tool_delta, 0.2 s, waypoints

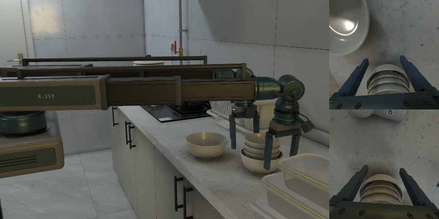R 337 424 953, -3 99 10, -94 1 -34, 80. L 272 424 1126, 3 99 -10, 94 1 34, 80. Camera 489, -1 25 97, 100 3 0

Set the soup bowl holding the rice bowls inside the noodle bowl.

R477499503500500500483 L477502503500500500482
